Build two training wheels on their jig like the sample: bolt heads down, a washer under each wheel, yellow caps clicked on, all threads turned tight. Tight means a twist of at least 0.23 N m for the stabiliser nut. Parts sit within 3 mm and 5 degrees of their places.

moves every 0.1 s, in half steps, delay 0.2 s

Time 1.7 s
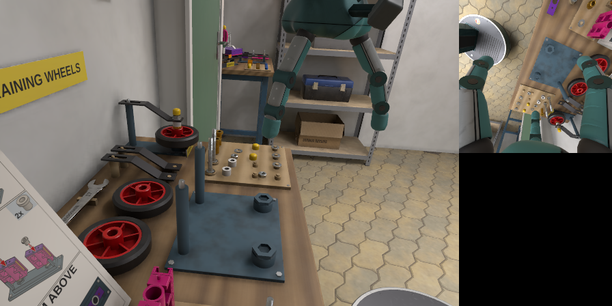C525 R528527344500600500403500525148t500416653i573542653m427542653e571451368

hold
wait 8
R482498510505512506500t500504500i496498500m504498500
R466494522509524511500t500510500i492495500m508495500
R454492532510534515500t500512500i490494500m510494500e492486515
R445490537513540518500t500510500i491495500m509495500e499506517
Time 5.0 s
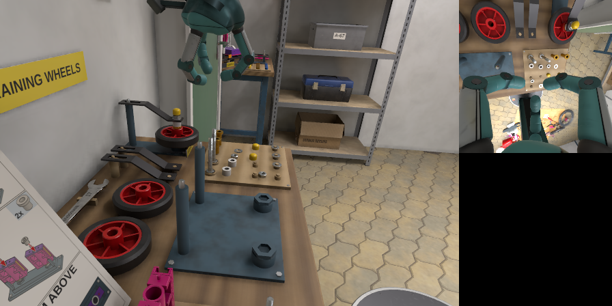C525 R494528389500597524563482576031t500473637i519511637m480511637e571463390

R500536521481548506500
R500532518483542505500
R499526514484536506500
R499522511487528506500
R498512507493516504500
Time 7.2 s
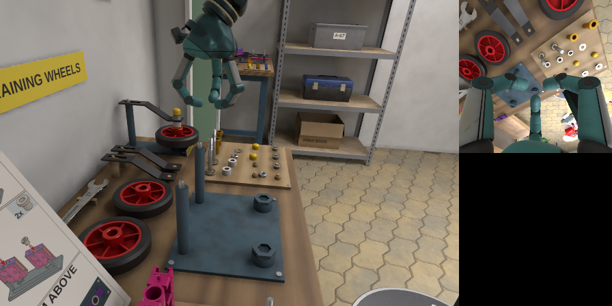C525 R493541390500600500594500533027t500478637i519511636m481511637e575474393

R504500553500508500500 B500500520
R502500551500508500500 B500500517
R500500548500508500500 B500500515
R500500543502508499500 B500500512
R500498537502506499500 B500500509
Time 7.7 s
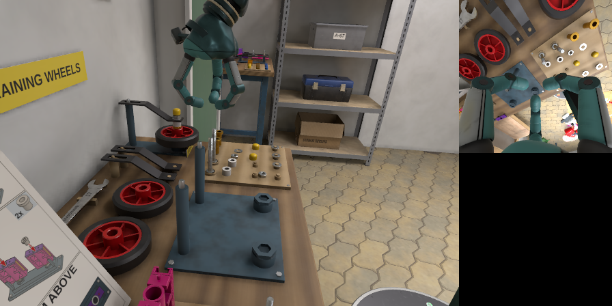C525 R493541390500600500594500533027t500478637i519511636m481511637e576475392

R502500530500504500500
R503500521500504500500 B500500502
R505500517
R505500514500502500500 B502500502
R506500510 B503500503
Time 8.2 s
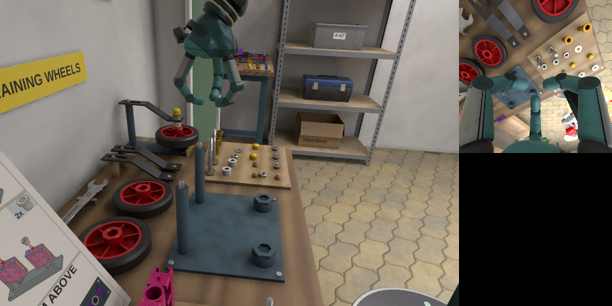C525 R493541394500600500595500531027t500478637i519511636m481511637e575474394

R507500508500502500500 B504500505
R508500506 B505500506
R512502508500502500500 B506500507
R515500514500502500500 B507500508
R516500518500502500500 B508500509
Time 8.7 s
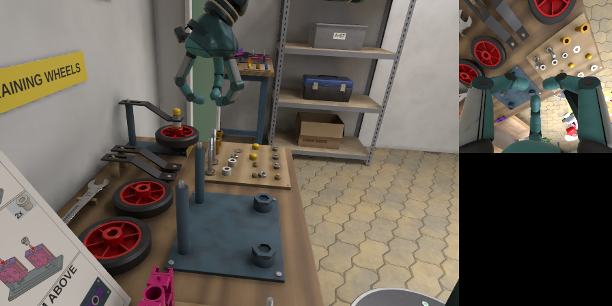C525 R494541394500600500595500531027t500478637i519511636m481511637e576478394

R517500520500504500500 B509500511
R520502520 B509500512
R523500523500504500500 B510500513
R524500527500504500500 B511500514
R525500531500506500500 B512500515
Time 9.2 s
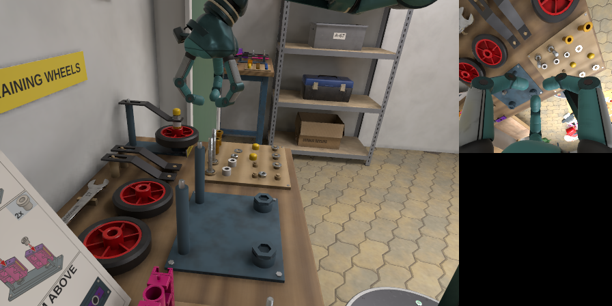C525 R494541393500600500595500532027t500478637i519511636m481511637e576484393

R526500533500506500500 B513500515
R529500536502506499500 B514500516
R530502537500506497500 B515500517
R530502537499506498500 B515500519
R531500539500506500500 B515500519
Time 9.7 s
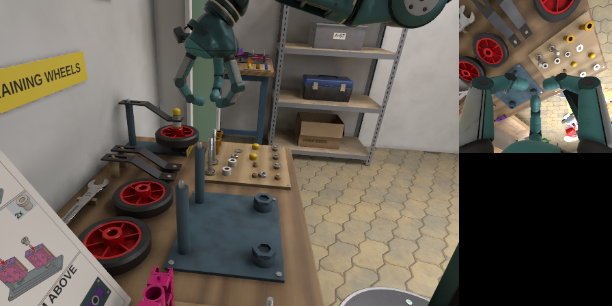C525 R494541392499600500595500532027t500478637i519511636m481511637e576491392

R533500540500506500500 B515500520
R534500545500508500500 B516500520
R535500546500508500500 B517500521
R537500548502508499500 B518500521
R535500549502508499500 B518500521
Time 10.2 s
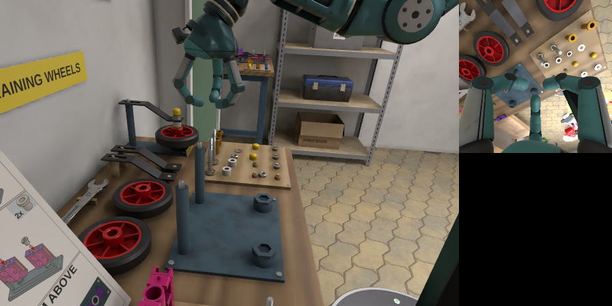C525 R493541391499600500594501533027t500478637i519511636m481511637e574498390

R536500551502508499500 B518500522
R539502551500508500500 B518500522
R539500551500508500500 B518501523
R539500551499508498500 B518501522
R536500551499510498500 B518501522
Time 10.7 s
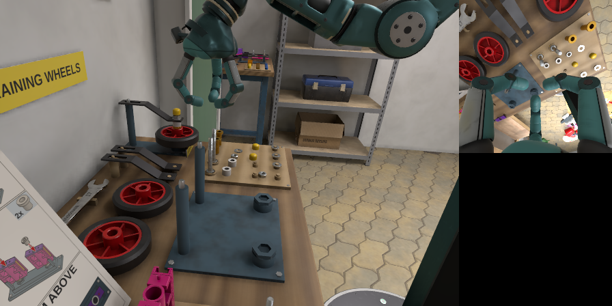C525 R493541391499600500594501533027t500478637i519511636m481511637e573503388

R537500555502510499500 B518501520
R537500555502510499500 B518501521
R537500555500508500500 B517501520
R536500553500508500500 B517501520
R536500551502508499500 B517501520
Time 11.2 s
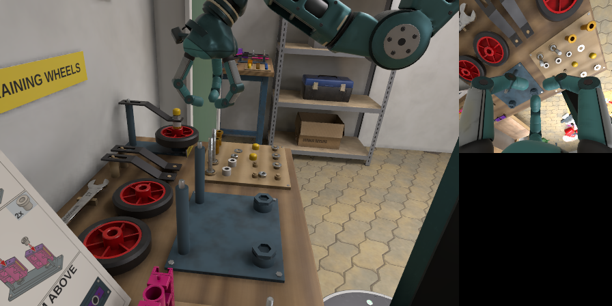C525 R493541391500600500594500533027t500478637i519511636m481511637e570507385

R535500549502508499500 B517500520
R534500548500508500500 B517500519
R534500548500510500500 B516500519
R532500546500508500500 B515500519
R531500545502508499500 B514500518
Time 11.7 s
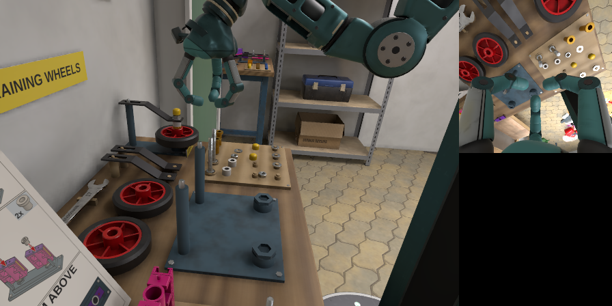C525 R493541392500600500594500533027t500478637i519511636m481511637e568510383

R531500545502508499500 B514500518
R528500542500508500500 B514500517
R527500537499506498500 B513500516
R526500539500506500500 B512500515
R524500537500506500500 B511500514
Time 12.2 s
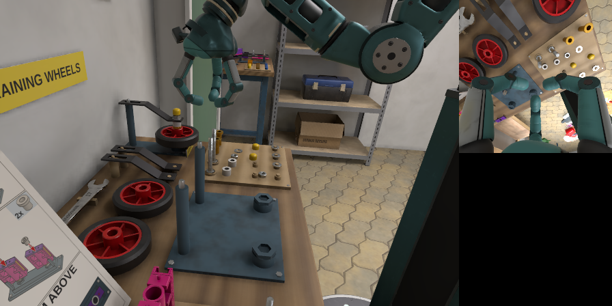C525 R493541393500600500595500532027t500478637i519511636m481511637e566512380

R523500536500506500500 B511500513
R522500531502506499500 B510500511
R519500528502506499500 B509500510
R517500525 B508500509
R514498525500504500500 B507500509
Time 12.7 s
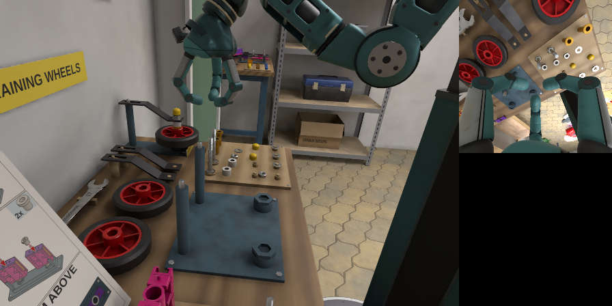C525 R493541394500600500595500531027t500478637i519511636m481511637e564513377

R513500521500504500500 B505500508
R513500518500504500500 B504500506
R512500516 B504500504
R508498515500502500500 B503500503
R504500510500502500500
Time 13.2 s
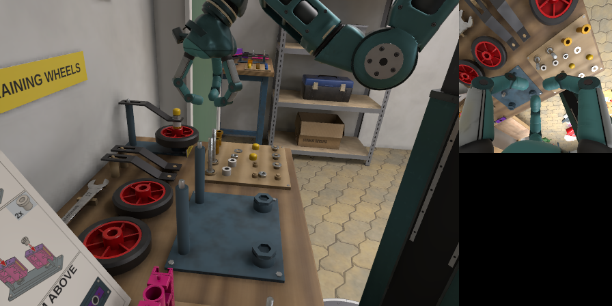C525 R493541395500600500595500531027t500478637i519511636m481511637e563514376

R501500507500502500500
hold
R503500503
hold
hold
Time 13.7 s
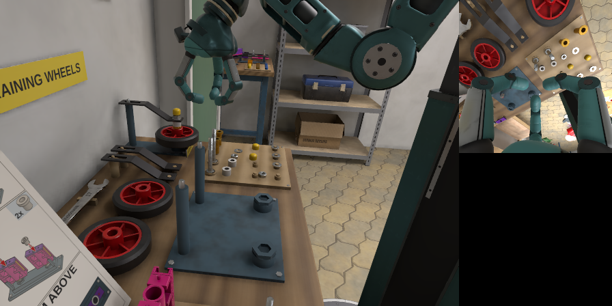C525 R493541396500600500596500530027t500478637i519511636m481511637e563514376

R498500501
hold
hold
hold
R500522500500510500500
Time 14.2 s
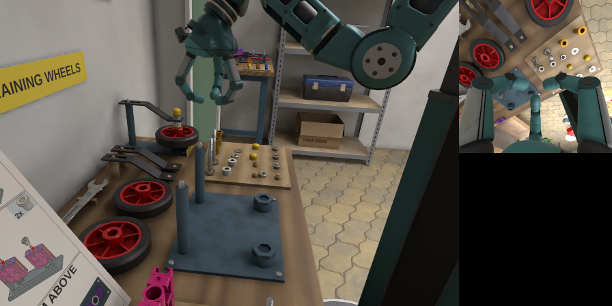C525 R493541397500600500596500530027t500478637i519511636m481511637e563514376

R500544500500520500500
R500562500500526500500
R498566501500526500500
R501570502500524500500
R501566502501518502500
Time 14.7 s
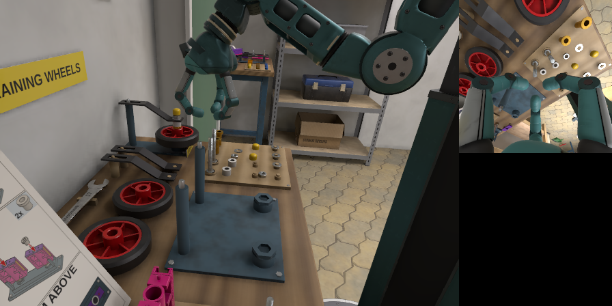C525 R493550397500600500599500516027t500478637i519511636m481511637e566515374

R500554500501510502500
R499538498
R500522500
hold
hold
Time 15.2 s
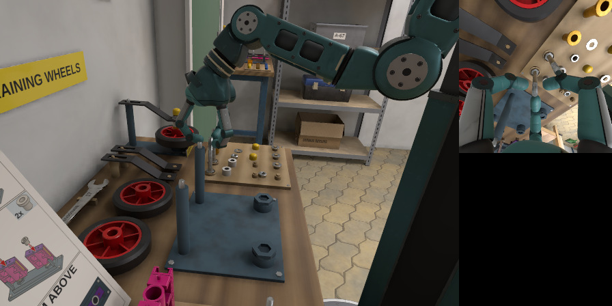C525 R493564397500600500600500505027t500478637i519511636m481511637e571516372

hold
Rt500504500i496498500m505497500
hold
Rt500504500i496497500
Rt500504500i496497500m505497500
Rt500504500i496497500m505497500
Rt500504500i496497500m505497500
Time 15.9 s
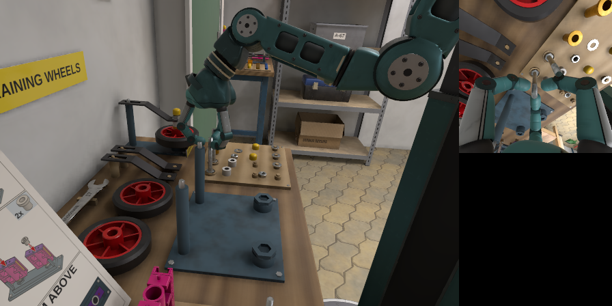C525 R493565397500600500600500505019t500482637i516509637m485509637e571516372

Rt500505500i495497500m505497500
Rt500505500m505497500
Rt500499499i495497499m500500499
Rt500501498i497498498m503498497
Rt500504496i495497495m506496494
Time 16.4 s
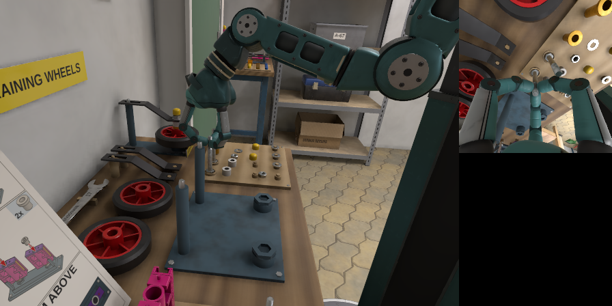C525 R493565397500600500600500505006t500488637i510506637m491505638e571516372

hold
R500492500
R500478500
R500460500500496500500
R500442497500490500500
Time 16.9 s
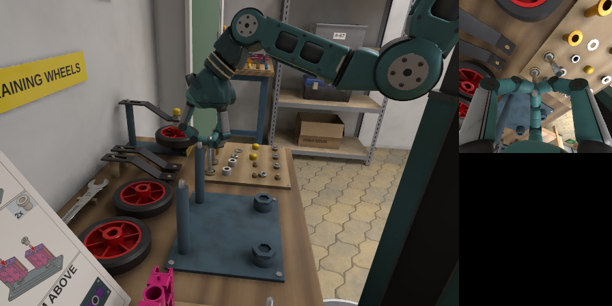C525 R493564397500600500600500505005t500488636i509505636m491505636e571516372

R505440482500480500500m506496496
R516450454500470500500t500505497i495497496m507496495
R526470429499464498500i494496496m507495495
R531488417499462498500t500506497m507495495
R531500411500462500500m507495495
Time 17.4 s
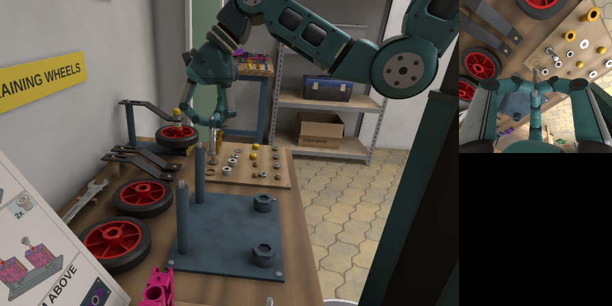C525 R495552393499600500598501519005t500488636i509505636m491505636e570516372

R531504411500462500500m507495495
R531506414499462498500
R530506416499462498500
R531506414499462498500
R531506414500462500500
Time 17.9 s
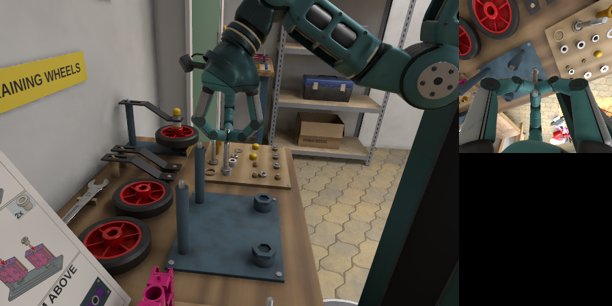C525 R503551371500600500586500551004t500488636i509505636m491505636e578518366

R530506413497462500500
R530506413497462500500
R530506416499462498500
R529508418500464500500
R523518438498472501500
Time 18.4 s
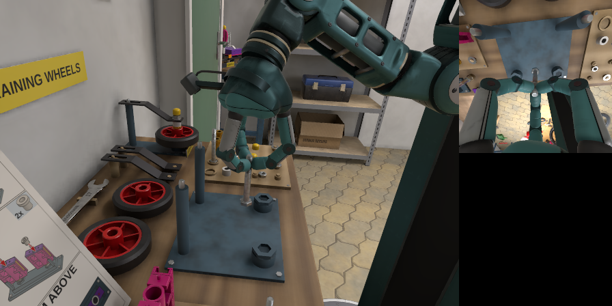C525 R511552348500600500564500577004t500488636i509505636m491505636e584519363

R514530464497482500500
R507528486499492498500
R500514497
hold
R498500501t500505496i494496495m507495494
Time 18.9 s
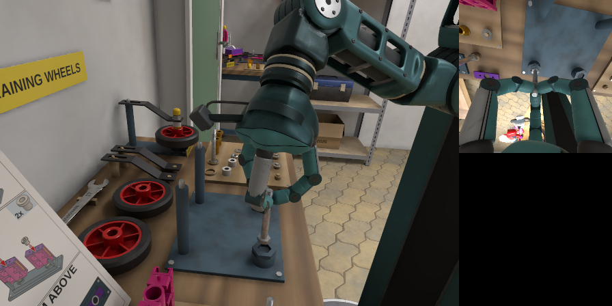C525 R516558334500600500546500589004t500488636i509505636m491505636e586519362

hold
Ri494496495m507495494
Rm507495494
Rm507494495
Rm507494495
Rm507494495
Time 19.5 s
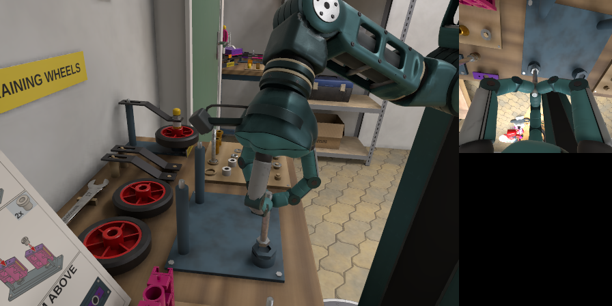C525 R516558335500600500546500589004t500488636i509505636m491505636e586519363

Rm507494494
R502502499500494500500m507494494
R505506496500484500500m507494494
R505508496500484500500m507494494
R502510499500490500500m507494494
R500510500m507494494
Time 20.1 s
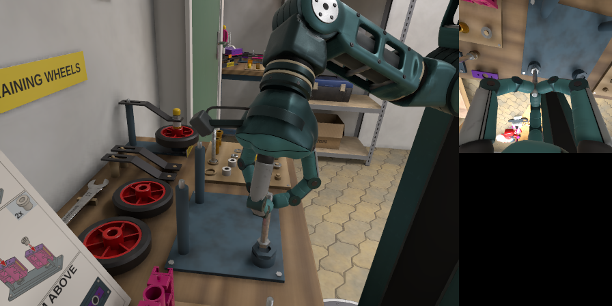C525 R516559334500600500541500591004t500488636i509505636m491505636e586519362

R500512500m507494494
R501512502m507494494
Rm507494494
R500502500t500505497i494496496m507494495
Ri494496496m507494495
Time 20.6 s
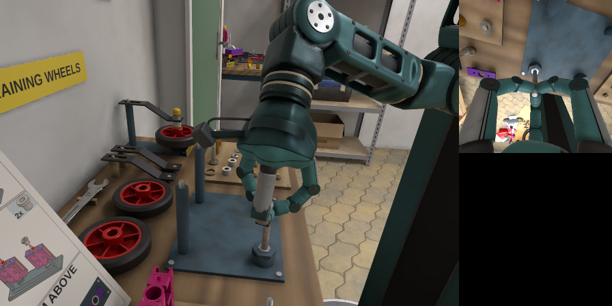C525 R516562334500600500537500593004t500488636i509505636m492505636e586519363

Ri494496496m507494495
Rt500503499i497498498m503497498
Rt500500499i499500500m501500500
Rt500499500i501500500m499500500
Rt500498500i501501500m499501500
Rt500498500i502501500m498501500
Rt500497500i503502500m498501500
Rt500491500i508505500m491505500
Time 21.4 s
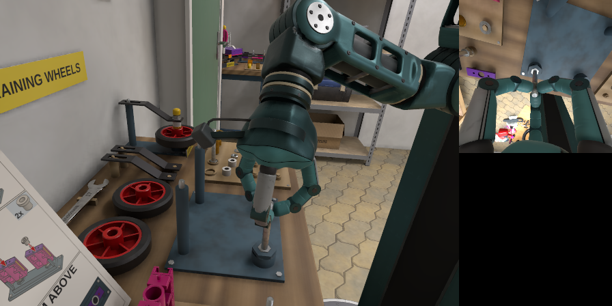C525 R516562334500600500537500593008t500486636i510506636m490506637e586519363

Rt500493500
hold
hold
hold
hold
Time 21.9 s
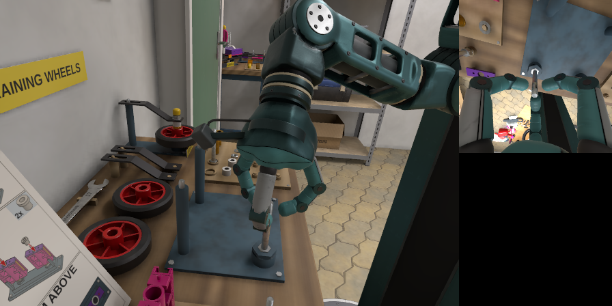C525 R516562334500600500537500593026t500478636i518511636m481511637e586519363

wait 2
R500488500
R500468500
R498452513
R491446535500502500500
R483456563
R474476589500502500500
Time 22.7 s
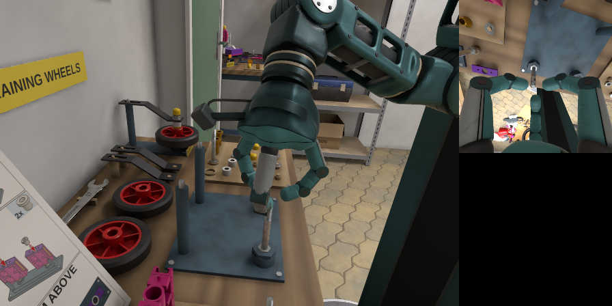C525 R516555336500600500537500593027t500478636i519511636m481511637e585519362

R471494603
R469502607502504499500
R469502607
R470502609
R470502609500502500500
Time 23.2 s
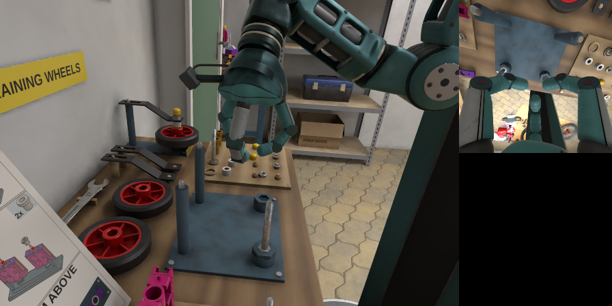C525 R509550360500600500540500592027t500478636i519511636m481511637e577518365

R469502607
R469502607502502499500
R470502609503502500500
R470502606
R472504596501502502500
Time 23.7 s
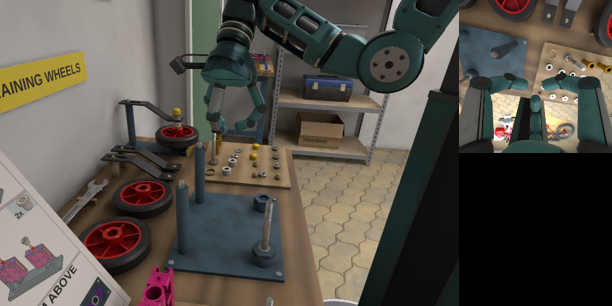C525 R501551388500600499541501591027t500478636i519511636m481511637e565514375

R478512578
R485522553502502499500
R492524528502502499500
hold
hold
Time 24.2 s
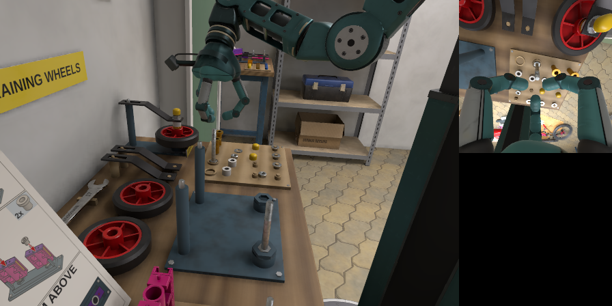C525 R495554408500600499543500590027t500478636i519511636m481511637e556508387

hold
hold
hold
R500522500
R500542497
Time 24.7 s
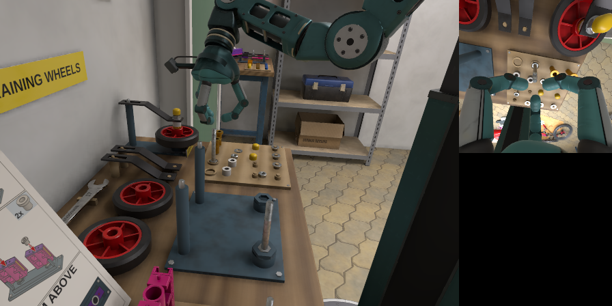C525 R495555409500600500543500590027t500478636i519511636m481511637e556508387

R500546497
R499536498
R500522500
hold
hold
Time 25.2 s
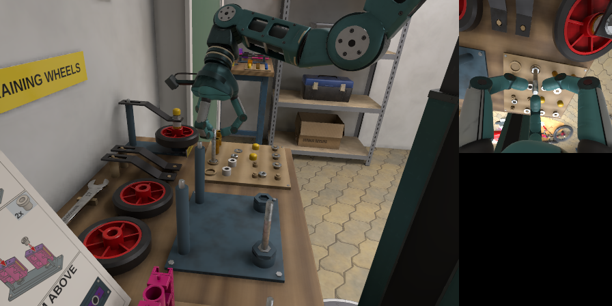C525 R495564408500600500543500590027t500478636i519511636m481511637e557508387

hold
Rt500506501i496498501m505497500
hold
Rt500505500i496498500
Rt500504500i495497500m505497500
Rt500504500i495497500m505497500
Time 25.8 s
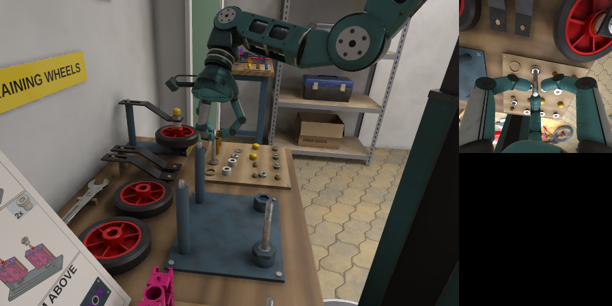C525 R495565408500600500543500590018t500483637i516509637m485509637e557509387

Rt500504500m505497500
Rt500504500i495497500m505497500
Rt500505500i495497500m505497500
Rt500501499i498499498m502499498
Rt500502497i496497495m505497495
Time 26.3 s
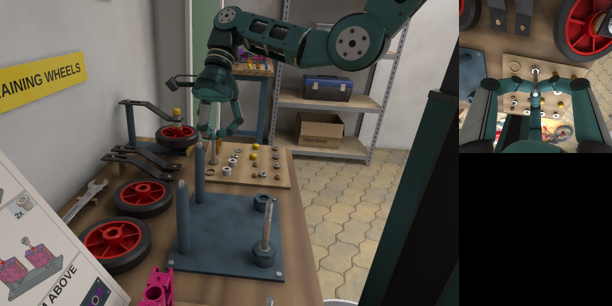C525 R495565408500600500543500590006t500488637i510506638m491505638e557509387

Rt500505495i493496493m507496493
Ri492495493m508496493
R500492500i493496495m507496495
R500480500
R505470490
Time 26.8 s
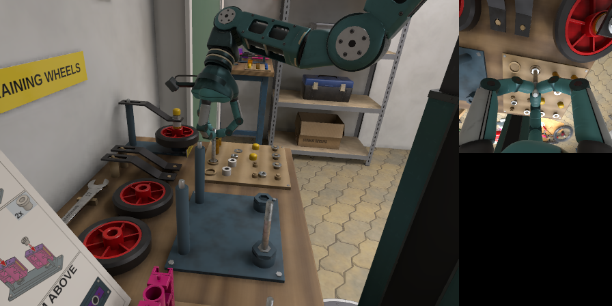C525 R495565409500600500543500590005t500489636i510506636m492505636e557509387

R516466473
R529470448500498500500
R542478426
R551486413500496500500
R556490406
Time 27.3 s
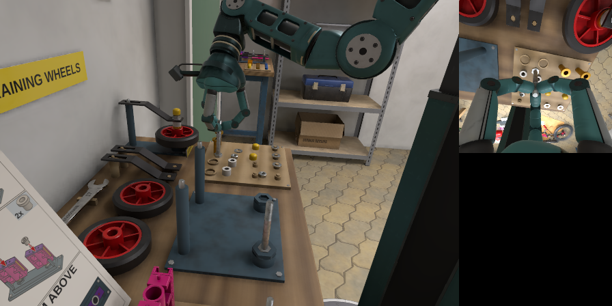C525 R499557401500600500542500591005t500489636i510506636m492505636e560511383

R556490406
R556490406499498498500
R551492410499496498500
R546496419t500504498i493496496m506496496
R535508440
